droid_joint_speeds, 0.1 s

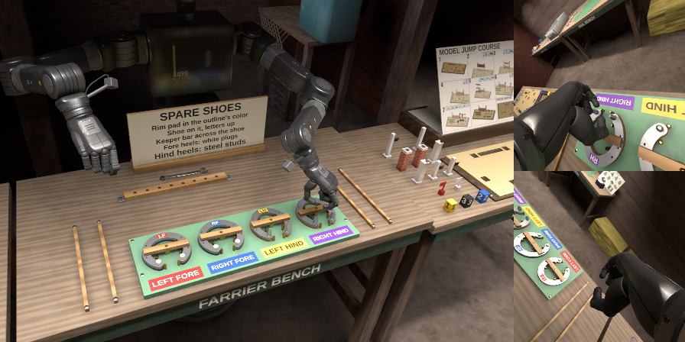R joints 90 66 -72 92 87 -71 6, 524 -357 301, 0 1 -100, 94 35 0, 10, tips 17 29 106, 17 65 108, 7 43 74, -10 40 66, -22 39 59. L joints 68 28 -73 76 33 -88 86, 608 216 97, 0 0 -100, -76 -65 0, 10, tips 17 -29 107, 18 -65 108, 6 -43 74, -10 -40 66, -21 -40 59. Torso joints 380. Base. Camera 1396 -405 920, -72 37 -59, 40 91 7

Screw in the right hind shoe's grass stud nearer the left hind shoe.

[0.00, -0.02, 0.00, -0.03, 0.00, 0.00, -0.01, 0.90, 0.000, 0.000, 0.000, 0.000, 0.000, 0.000, 0.000, 0.000, 0.000, 0.000, 0.000, 0.000, 0.000, 0.000, 0.000, 0.00, -0.02, 0.00, -0.04, 0.00, 0.02, -0.01, 0.89, 0.000, 0.000, 0.000, 0.000, 0.000, 0.000, 0.000, 0.000, 0.000, 0.000, 0.000, 0.000, 0.000, 0.000, 0.000, 0.000, 0.014, 0.001, 0.00]
